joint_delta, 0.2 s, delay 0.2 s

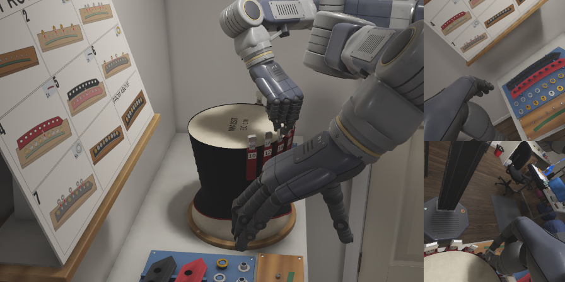R joints 23 89 -81 72 120 -97 -88, 449 -54 279, 6 -3 -100, -77 63 -7, 0, tips 16 38 124, 16 55 125, 7 45 63, -10 43 56, -22 41 51. L joints -14 101 72 107 -68 -104 -86, 430 393 363, 0 0 -100, -100 0 0, 96, tips 15 12 123, 21 -106 124, 4 -106 125, -13 -107 122, -28 -104 102. Torso joints 623. Base. Camera 445 861 728, 14 -87 -46, -99 -14 -5

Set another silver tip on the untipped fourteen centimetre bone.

R500500500500500500500503t500495500i499505500m500499500r500500500l501499501 L500500500500500500500500 B500500500
